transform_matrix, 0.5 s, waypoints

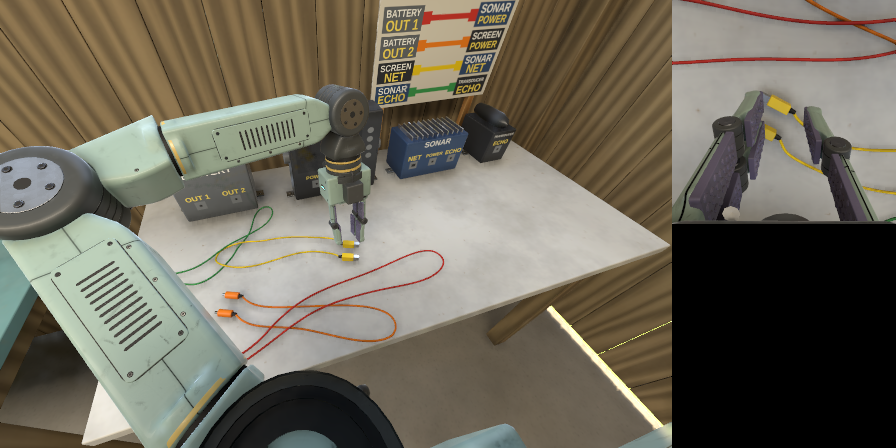R 579 -157 903, -19 -2 -98, -10 99 0, 32. Base. Head -17 47. Camera 233 -24 1321, 66 -20 -73, -30 -95 0
matrix: -0.977 -0.105 -0.186 0.579 -0.103 0.994 -0.019 -0.157 0.187 0.001 -0.982 0.903; gripper: 0.032
base: 0.000 0.000 0.000
head: -0.301 0.812

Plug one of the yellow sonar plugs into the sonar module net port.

matrix: -0.518 -0.848 -0.114 0.585 -0.828 0.530 -0.181 -0.156 0.214 0.000 -0.977 0.879
base: -0.001 0.000 0.000
